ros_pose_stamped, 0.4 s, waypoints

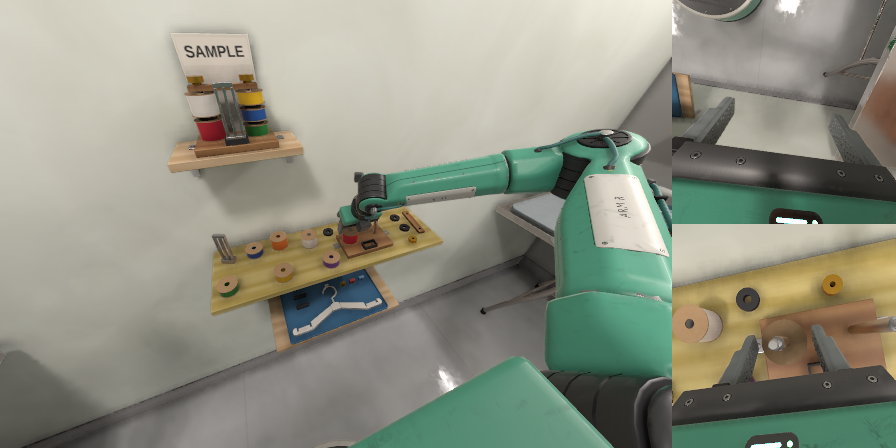R 624 -273 66, 50 0 -87, -1 -100 -1, 62. L 365 437 175, 0 0 -100, 0 100 0, 110. Base. Head -21 38. Camera 134 -31 511, 73 -29 -62, -36 -93 0
right_pose: {position: {x: 0.6235, y: -0.2729, z: 0.0663}, orientation: {x: -0.966, y: 0.008, z: -0.258, w: 0.004}}
right_gripper: {position: 0.0621}
left_pose: {position: {x: 0.3651, y: 0.4367, z: 0.1750}, orientation: {x: 0.000, y: -1.000, z: 0.000, w: 0.001}}
left_gripper: {position: 0.1100}
base: {forward: 0.0000, left: 0.0000, turn_left: 0.000}
head: {pan: -0.372, tilt: 0.668}

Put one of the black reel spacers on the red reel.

right_pose: {position: {x: 0.6489, y: -0.2573, z: 0.1371}, orientation: {x: -0.964, y: 0.082, z: -0.252, w: -0.018}}
left_pose: {position: {x: 0.3649, y: 0.4369, z: 0.1750}, orientation: {x: 0.000, y: -1.000, z: 0.000, w: 0.001}}
base: {forward: 0.0000, left: 0.0001, turn_left: 0.000}
head: {pan: -0.371, tilt: 0.667}
